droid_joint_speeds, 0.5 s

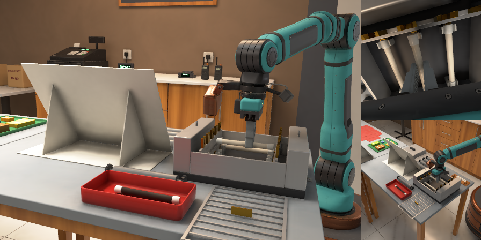R joints -4 10 94 0 76 64, 749 44 61, 0 0 -100, 87 49 0, 12. Camera 1440 533 296, -65 -73 -21, -75 67 3

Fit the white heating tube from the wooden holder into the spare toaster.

[-0.02, 0.00, 0.07, -0.08, -0.10, 0.05, 0.93]
